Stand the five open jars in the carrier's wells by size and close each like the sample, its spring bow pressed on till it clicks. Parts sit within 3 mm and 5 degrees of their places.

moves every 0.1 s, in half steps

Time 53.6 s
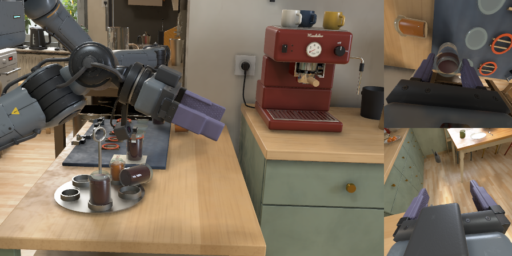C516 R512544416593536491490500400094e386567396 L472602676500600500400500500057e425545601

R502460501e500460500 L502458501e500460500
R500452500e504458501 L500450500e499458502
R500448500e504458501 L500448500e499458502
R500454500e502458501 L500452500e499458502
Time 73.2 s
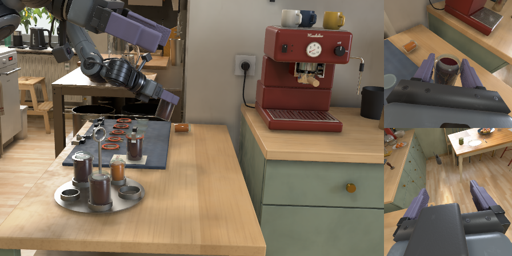C516 R488513416593536491490500400094e362536396 L486577606576542550556499417056e392499618

L475516560521506468500
L473528556521506468500
L471548548519504472500
L474566540515504474500
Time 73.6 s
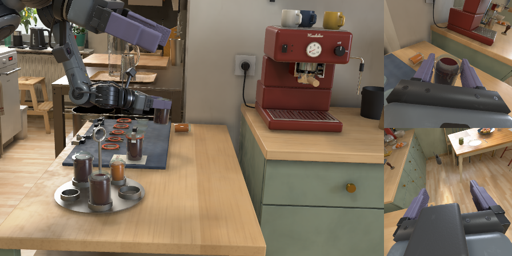C516 R488513416593536491490500400094e362536396 L481585618585516551551500414056e391509611

L478576526510504480500e484588415
L485578516507500490500e485582406
L490564508502498497500
L496540502
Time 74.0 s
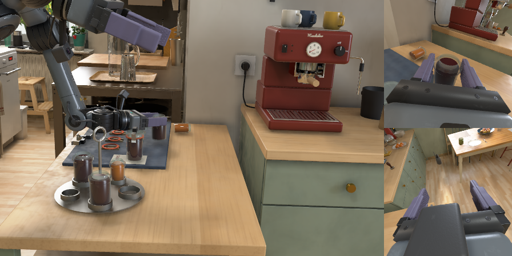C516 R488513416593536491490500400094e362536396 L478599621587506550550500413056e389526593

L498520503
hold
hold
hold
L500500500
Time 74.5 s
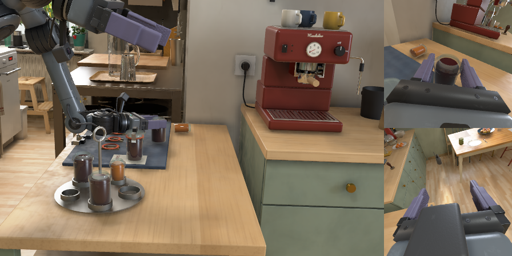C516 R488513416593536491490500400094e362536396 L478600621586507550550500414056e388528589

L500504500
L500510500
L500512500499500502500
L500508500
